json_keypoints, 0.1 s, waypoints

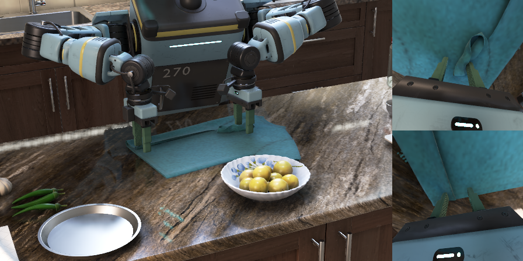R 514 -259 886, 0 -1 -100, 97 23 0, 46. L 480 46 881, -1 0 -100, -97 -24 1, 45. Base. Camera 2039 -546 1536, -89 26 -37, 29 96 -3
{"right": {"points": [513.4, -257.5, 1005.7, 481.9, -266.2, 885.6, 546.0, -251.2, 885.7]}, "left": {"points": [481.1, 46.1, 1001.3, 448.9, 38.3, 881.5, 511.9, 53.8, 881.1]}, "base": [0.0, 0.0, 0.000]}

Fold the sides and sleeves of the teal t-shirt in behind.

{"right": {"points": [538.3, -252.1, 1005.1, 504.7, -260.9, 885.6, 568.6, -245.8, 884.6]}, "left": {"points": [521.7, 55.6, 1001.4, 487.9, 47.7, 882.1, 550.9, 63.3, 880.8]}, "base": [0.0, -0.1, 0.000]}
